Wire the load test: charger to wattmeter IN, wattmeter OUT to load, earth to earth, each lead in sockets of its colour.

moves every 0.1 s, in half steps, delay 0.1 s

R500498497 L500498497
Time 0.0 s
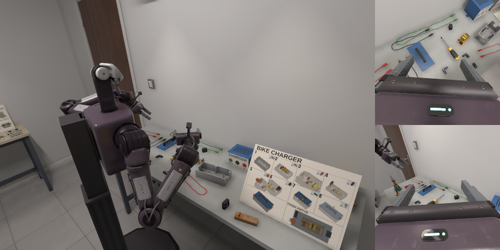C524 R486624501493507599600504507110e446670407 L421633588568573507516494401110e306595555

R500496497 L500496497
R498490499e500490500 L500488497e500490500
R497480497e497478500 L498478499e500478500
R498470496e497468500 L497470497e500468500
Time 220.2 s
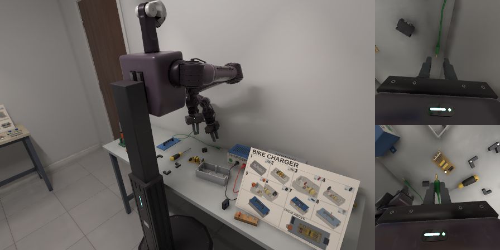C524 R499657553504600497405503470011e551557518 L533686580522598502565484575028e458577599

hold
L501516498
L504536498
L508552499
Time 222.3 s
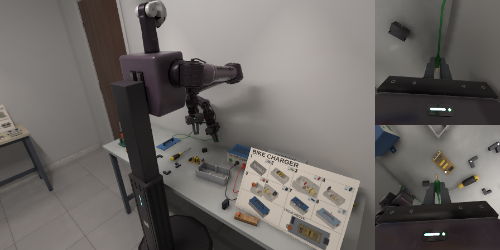C524 R499657553504600497405503470011e551557518 L534687583522597502565484575012e459579597

R493474502e495468512 L484404510e473450540
R488448505e491442519 L482402511e474450536
R481422510e485418521 L482402511500500500500e477452530
R477404514e477396520 L481404510e475456526
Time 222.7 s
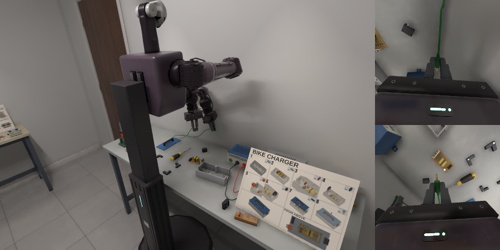C524 R498649554504600497405503470011e550550520 L530666586522597502565484575012e452567607

R474396515e470388514 L484404510e479454521
R475396513e475404502 L484404510e480452520
R480394511e475410492 L484404510
R488396508500496500500e479418485 L484404510
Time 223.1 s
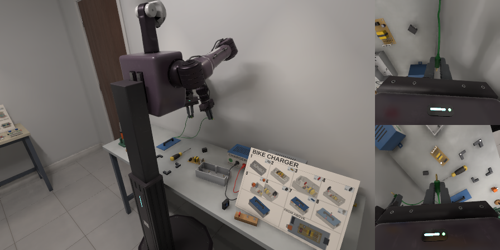C524 R492626558505600497405503470011e545528523 L526644589523597501565484575012e446557613

R517408496501480498500e497420463 L485404508
R551426481501466496500e514422441 L485404508
R578462467501456496500e532448432 L487404510e485434505
R595498458501452496500e548476433 L486406507e484410500
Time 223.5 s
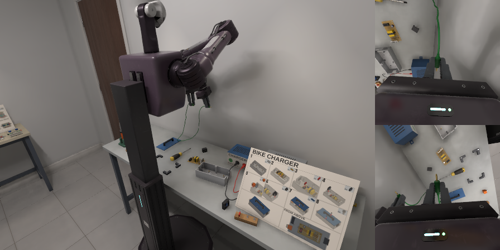C524 R499607557507600499412506453011e544509515 L523623592523597501565484575012e440546616

R602516456501452493500e548490436 L484406500500494500500e482404493
R604518463499452492500e549504437 L479406490500486500500e482404487
R604516468499450492500 L473410476499474502500e484408478
R604514474501450490500 L469424465497462500500e489416472
